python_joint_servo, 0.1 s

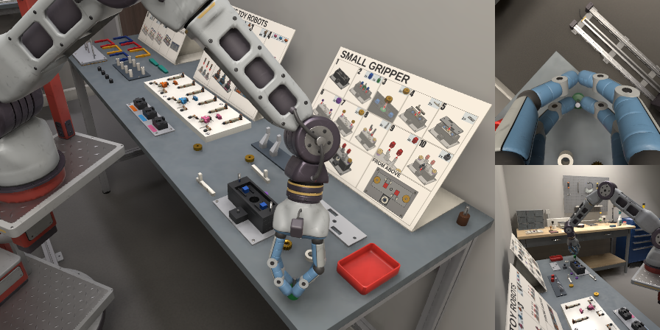R joints -8 47 89 -35 48 -158, 910 -16 56, 9 -42 -91, -98 -20 0, 0, tips 18 -6 147, 18 8 147, -18 11 147, -18 -11 147. Torso joints 439. Camera 1030 -471 619, -34 75 -56, 91 41 0
arm.servo_j([-0.142, 0.821, 1.561, -0.613, 0.830, -2.765])
arm.gripper.move(0.000)
arm.move_thumb(0.018, -0.006, 0.147)
arm.move_index(0.018, 0.008, 0.147)
arm.move_middle(-0.018, 0.011, 0.147)
arm.move_ring(-0.018, -0.011, 0.147)
torso.move(0.439)

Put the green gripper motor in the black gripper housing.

arm.servo_j([-0.142, 0.793, 1.558, -0.597, 0.855, -2.788])
arm.move_thumb(0.018, 0.001, 0.143)
arm.move_index(0.018, -0.003, 0.141)
arm.move_middle(-0.018, -0.003, 0.141)
arm.move_ring(-0.018, 0.003, 0.141)
